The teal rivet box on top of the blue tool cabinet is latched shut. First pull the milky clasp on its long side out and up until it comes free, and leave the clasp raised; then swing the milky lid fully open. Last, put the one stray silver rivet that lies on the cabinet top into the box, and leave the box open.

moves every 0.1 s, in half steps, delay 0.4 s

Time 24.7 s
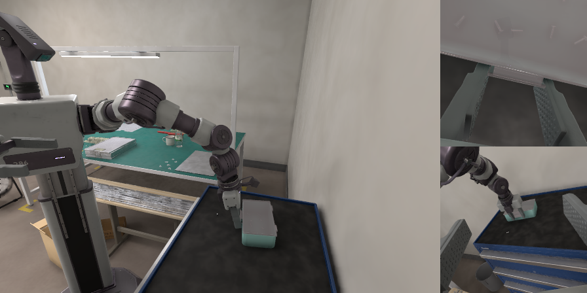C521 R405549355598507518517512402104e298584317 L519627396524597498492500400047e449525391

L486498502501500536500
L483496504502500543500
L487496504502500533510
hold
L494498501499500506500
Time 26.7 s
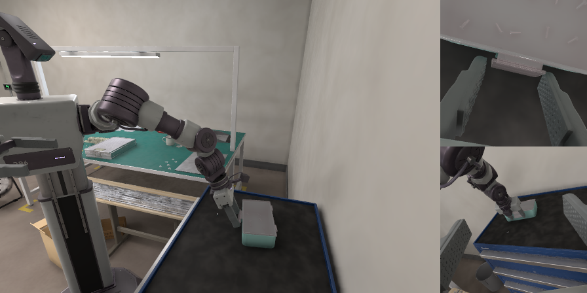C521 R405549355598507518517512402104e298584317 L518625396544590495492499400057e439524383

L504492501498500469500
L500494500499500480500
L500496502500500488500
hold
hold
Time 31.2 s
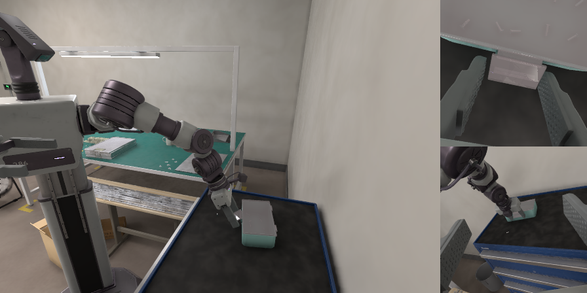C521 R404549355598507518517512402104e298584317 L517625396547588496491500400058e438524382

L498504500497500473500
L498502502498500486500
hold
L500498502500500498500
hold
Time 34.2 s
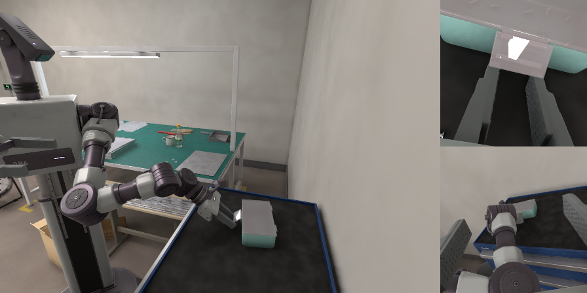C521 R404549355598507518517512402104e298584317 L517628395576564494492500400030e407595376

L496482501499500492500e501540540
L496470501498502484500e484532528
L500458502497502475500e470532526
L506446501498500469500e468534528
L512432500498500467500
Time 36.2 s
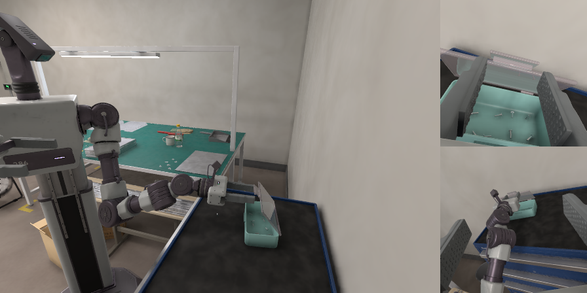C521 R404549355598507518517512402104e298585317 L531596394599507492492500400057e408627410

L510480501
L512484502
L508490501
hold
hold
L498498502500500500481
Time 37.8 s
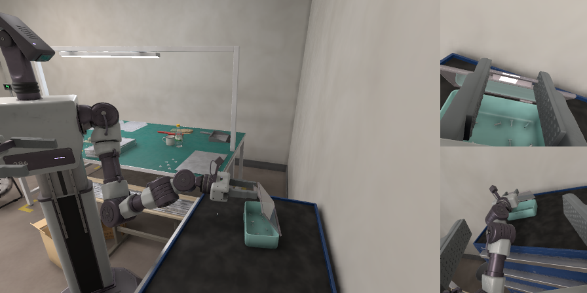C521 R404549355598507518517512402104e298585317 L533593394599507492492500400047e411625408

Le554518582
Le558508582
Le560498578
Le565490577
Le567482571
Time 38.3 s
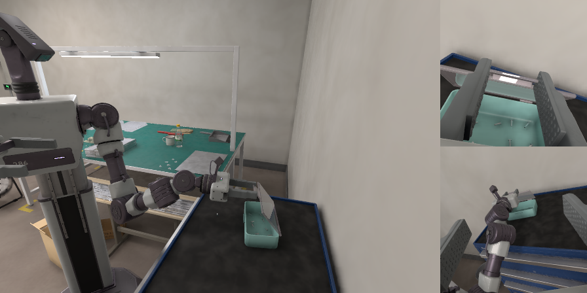C521 R404549355598507518517513402104e298585317 L533593394599507492492500400047e415628416

Le568474565
Le567466559
L502496502499500504500e559464540
L508492501501500510500e544470506
L516488500501500520500e532472470
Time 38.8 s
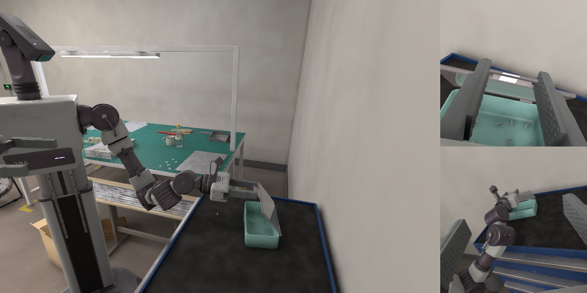C521 R404549355598507518517512402104e298585317 L533593394599507492492500400047e431627437

L525484497502500531500e536462444
L531482498503500537500e543448431
L533482498503500537500e551434430
L534484498503500539500e555422435
L535484493503502539500e567406464
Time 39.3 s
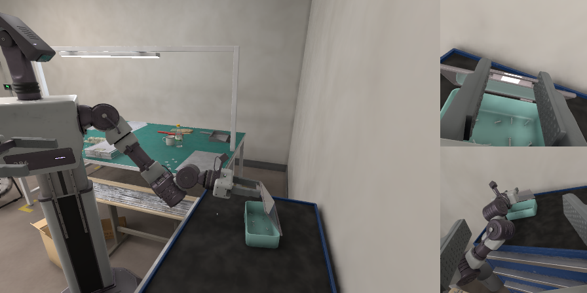C521 R405549355598507518517512402104e298585317 L536591394598517492492500400047e444620443

L535488496503500539500e572404501
L536492505503498537500e553416497
L533496506503498539500e529428461
L532498500503500539500
L533500496503500537500
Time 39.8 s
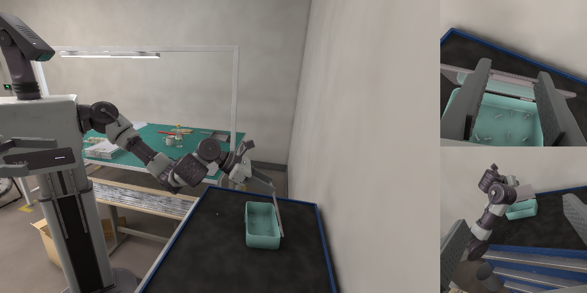C521 R405549355598507518517512402104e298584318 L546588392587549492491500400047e457602429

L535504496501500536500
L533508496501500536500
L531510498504502535500
L527510495502502531500e513376481
L519508496501502522500
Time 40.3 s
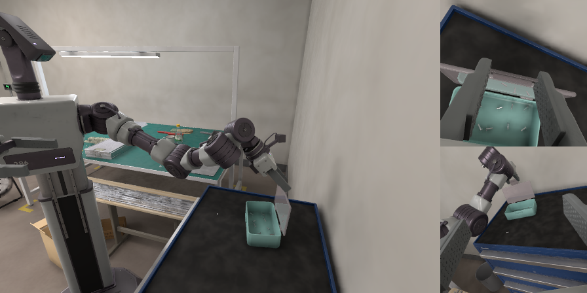C521 R405549355598507518517512402104e298585317 L556589393565576496493500400047e466581422

L508504497500502512500
L501500496499502504500
hold
hold
hold
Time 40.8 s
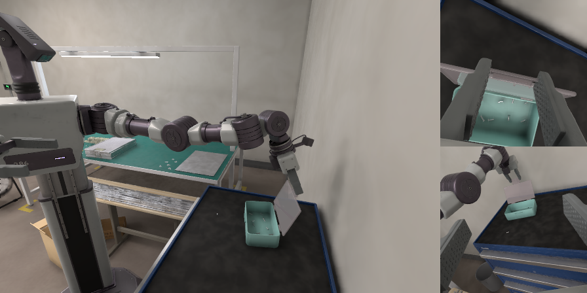C521 R405549355598507518517512402104e298584317 L564591393542591497492500400047e469552414

hold
L494498503
L491498505
hold
hold
L492498503500500500513
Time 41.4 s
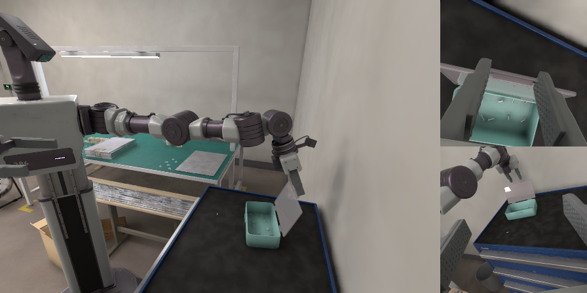C521 R405549355598507518517512402104e298584317 L564592392541591497492500400047e469547415

hold
hold
hold
hold
L483486504e495500489
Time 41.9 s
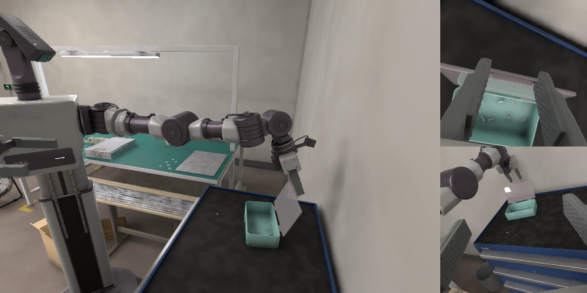C521 R405549355598507518517512402104e298584317 L564592392541591497492500400048e469548415

L469468506e494506483
L457456504
L451454506500498500466
L447456507
L438462510
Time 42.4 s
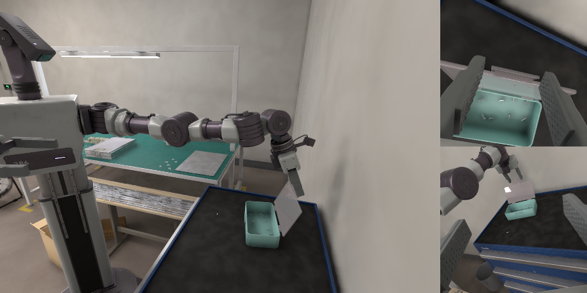C521 R405549355598507518517512402104e298584317 L563590392541591496492500400060e469548414

L449474507
L469488504
hold
hold
hold
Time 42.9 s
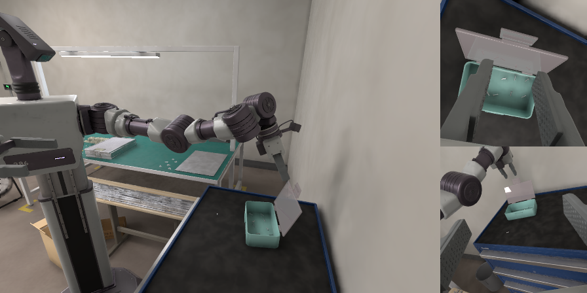C521 R405549355598507518517512402104e298584317 L551580393542591496492499400039e469552413

hold
L494496501500502500500
L494492499500502498500
L497486492499506496500
L499474480495510491500
L502462470494516487500
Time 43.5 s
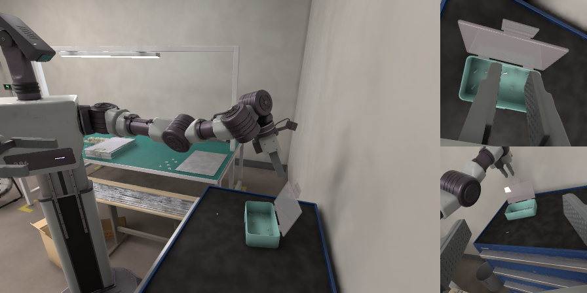C521 R405549355598507518517512402104e298584317 L549579393541591497493500400026e469552414

L503448462490518483500e490492481
L506434456489522478500e487488476
L506420452487524474500e487486472
L508408455486524470500e486486470
L509398461484522466500e484486468
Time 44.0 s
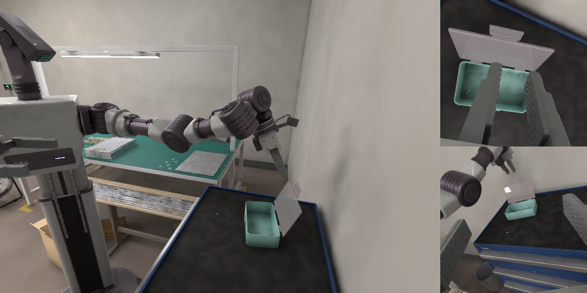C521 R405549355598507518517512402104e298584317 L550576390544589492487498401026e469552413

L510392471483518461500e479488463
L510388487481514459500e479484463
L509394505481508459500e475488460
L511400526481500461500e475486460
L510418546482492465500e473488460
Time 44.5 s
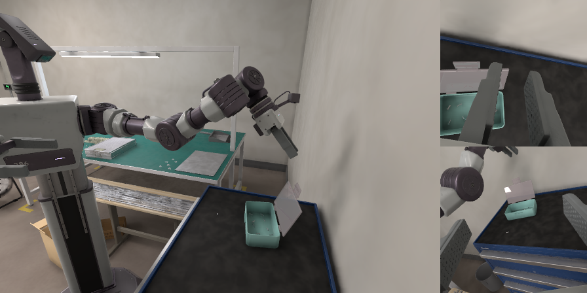C521 R405549355598507518517512402104e298584317 L553555377561574471464492407026e466548408

L510444566486486472500e473486462
L507476582486480480500e469488462
L504510589489474491500e469484462
L498548593494472499500e467486461
L486584589499472510500e461484461
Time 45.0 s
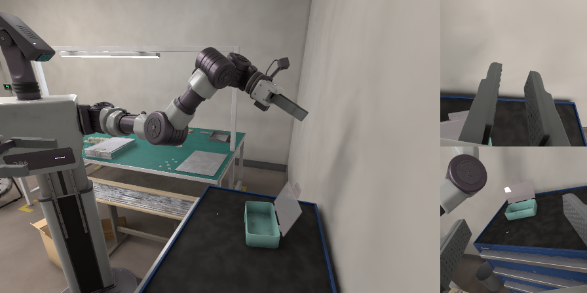C521 R405549355598507518517512402104e298584317 L557529380579544458457491410026e460544399

L471618583501472520500e462488463
L455640567504476529500e460488465
L437662552507480535500e458490464
L419670536511484542500e460490467
L402672522512490546500e463490471
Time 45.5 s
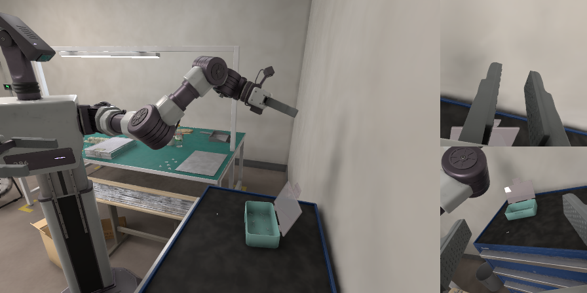C521 R405549355598507518517512402104e298584317 L558536402589535472476487404026e452540390

L388664510514496548500e463490473
L379650500514500548500e465492475
L376632494512504546500e469496478
L380612492511506542500e472494482
L386594491509506538500e477496487
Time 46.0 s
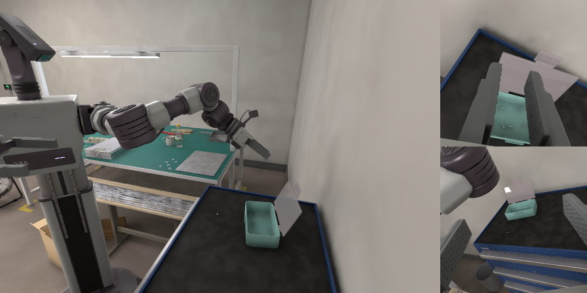C521 R405549355598507518517512402104e298584317 L542577414577563489495489401026e443537382

L400574491508508533500e479498487
L418554493507506527500e485496492
L440536496503506521500
L462520497502504512500
hold
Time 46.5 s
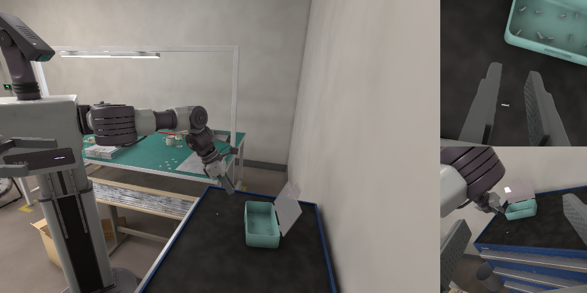C521 R404549355598507518517512402104e298585317 L511611413548587495494498400026e435535377

L494502501
hold
hold
hold
hold
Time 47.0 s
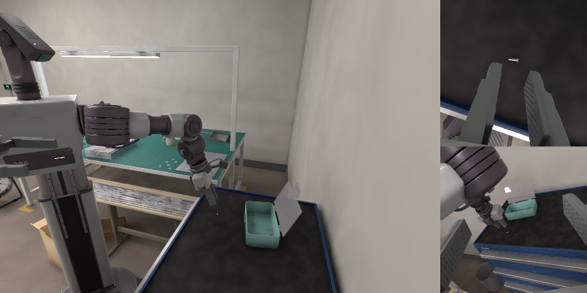C521 R404549355598507518517512402104e298584317 L498620411534594497490500401026e432535375

L500496500
L502498500
L502498500
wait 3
L506520501498492500500
L514542500498484500500
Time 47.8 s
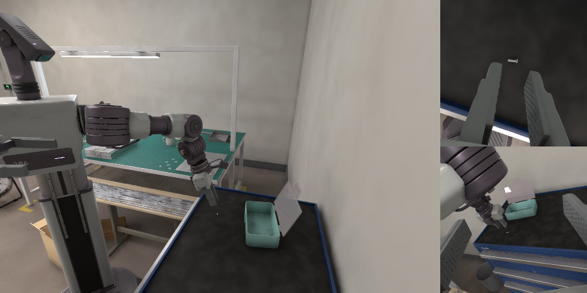C521 R404549355598507518517512402104e298584317 L498620411534594497490500401026e432535375

L518554500500482500500
L518550500500484500500
L512538502500490500500
L508526503
L504512503
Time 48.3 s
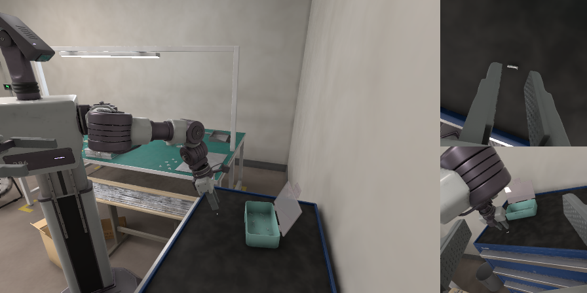C521 R404549355598507518517512402104e298584317 L500626411534594498497500400026e433539375

hold
hold
hold
L500502502500500500487
L500504502500500500474
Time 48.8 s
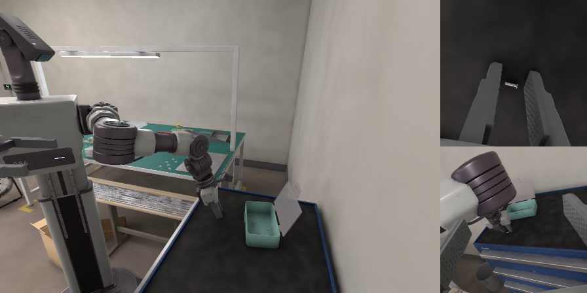C521 R404549355598507518517512402104e298584317 L503633411534594501503500400026e435546375

hold
hold
hold
hold
hold
L498496502
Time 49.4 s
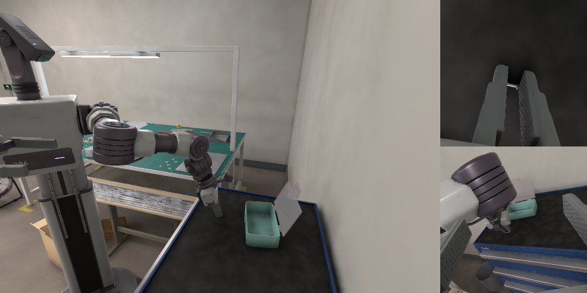C521 R404549355598507518517512402104e298585317 L503634411534594501503500400013e435547375

L494484501
L486466500
L474432501
L466412502e471432492
L472432500e476446495
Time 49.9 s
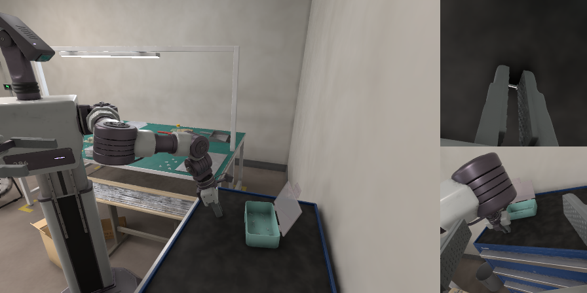C521 R404549355598507518517512402104e298584317 L503634411534594501503500400012e435547375

hold
L498496502500500500500
hold
hold
L521496493
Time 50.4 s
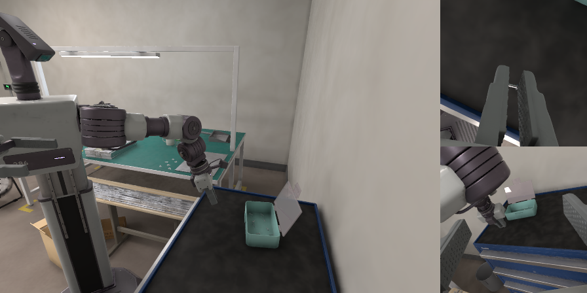C521 R404548355598507518517512402104e298584317 L498619411534594501503500400012e430535374

L547492480500500498500
L575492467501500496500
L594492458
L603490453499500494500
L603488455
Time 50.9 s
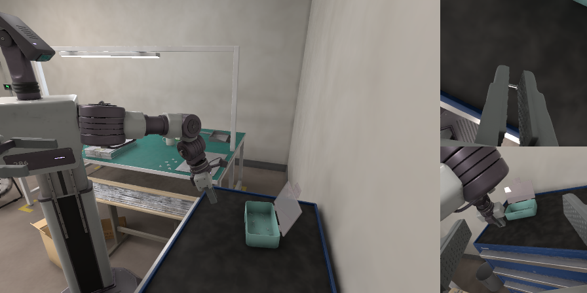C521 R404549355598507518517512402104e298584317 L500619410534594501503500400012e430535374

L584490462499500494500
L564490472
L532494484
L511494495
hold
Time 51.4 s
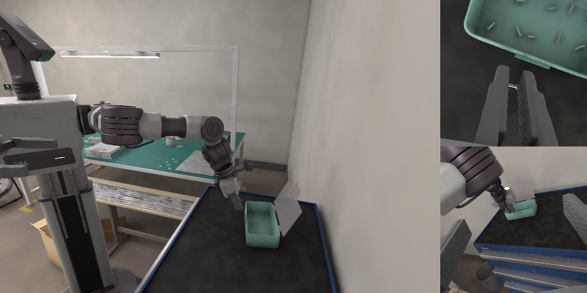C521 R405549355598507518517513402104e298584317 L520617401537593501503500400012e440536380

hold
L496498501
hold
L496500501
hold
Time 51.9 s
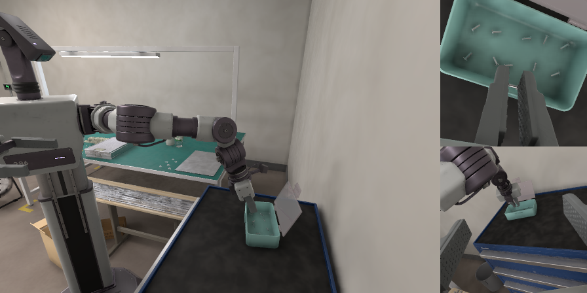C521 R405549355598507518517512402104e298584317 L532616396538592501503500400012e446537385

hold
L496498501
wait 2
L504510503
L512526504
L521544507
L525550507
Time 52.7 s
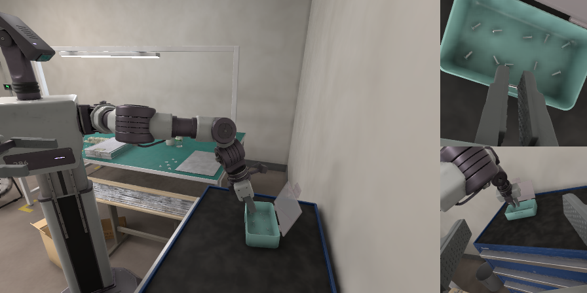C521 R405549355598507518517512402104e298584317 L531616396539592501503500400012e445537384

L523550507
L518540504
L510530501
L506518501
L500508502
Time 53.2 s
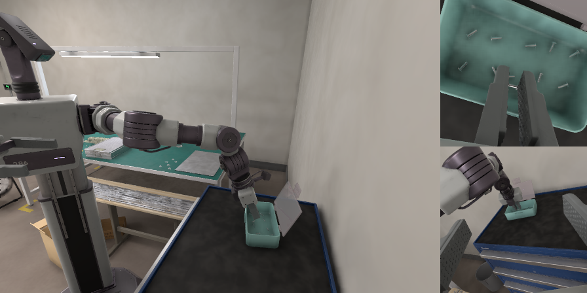C521 R404549355598507518517512402104e298584317 L535624397538592501503500400012e450542387

L498500502
hold
hold
hold
hold
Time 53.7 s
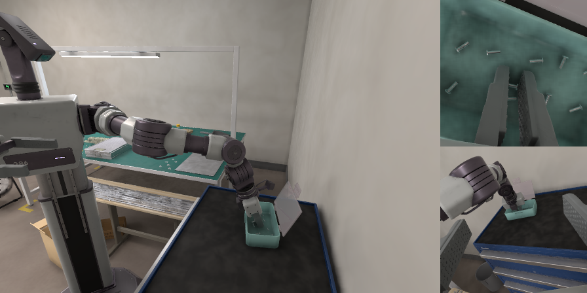C521 R405549355598507518517512402104e298584317 L539632397538592501503500400012e453548390

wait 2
L498496502500500500510
L498496502500500500507
hold
L496496499
L492488499
L486470500
L476450501
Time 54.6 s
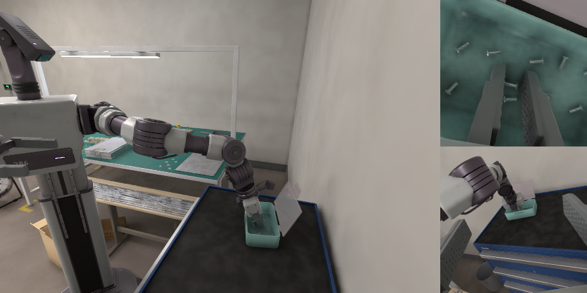C521 R405549355598507518517512402104e298584317 L539632397538592501503500400019e453548390

L467430502
L462420501500500498514
L455420502
L445426503500500500526
L435436504
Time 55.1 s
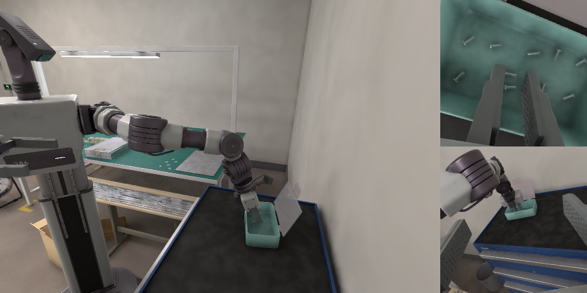C521 R405549355598507518517512402104e298584317 L536625397539592501503500400019e451544388

L433448505500500502524
L441460506
L459474507
L479488503
hold
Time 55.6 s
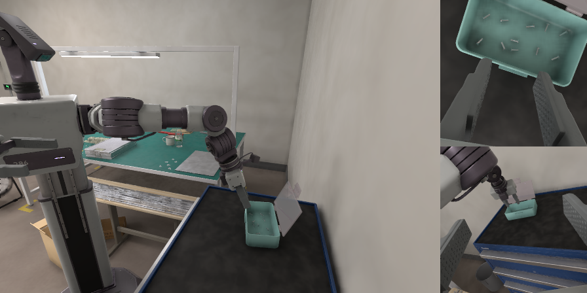C521 R405549355598507518517512402104e298584317 L523607397539592500503499400050e440532381

hold
hold
hold
hold
hold
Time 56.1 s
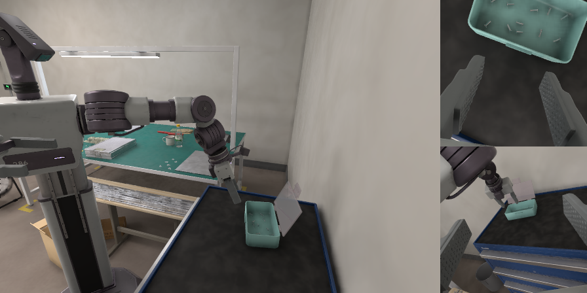C521 R404549355598507518517512402104e298584317 L517602398539592500503499400061e433528378

hold
hold
hold
hold
hold
hold
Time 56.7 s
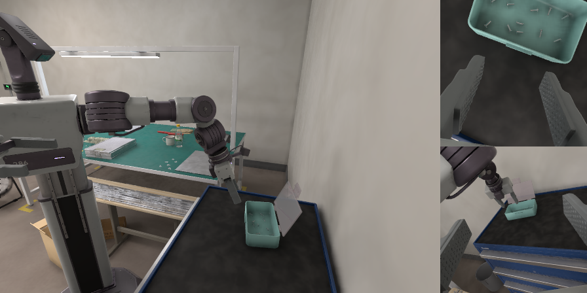C521 R404549355598507518517512402104e298584317 L517602398539592500503499400061e433528378

hold
hold
hold
hold
hold
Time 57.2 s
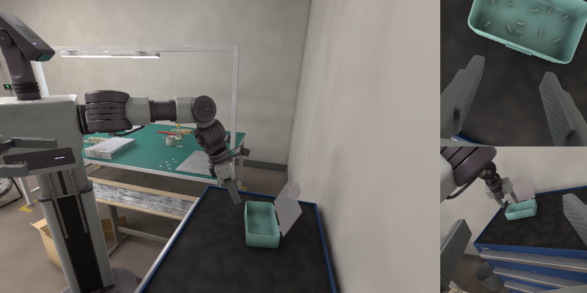C521 R404549355598507518517512402104e298584317 L517603398539592500503499400061e433528378

done
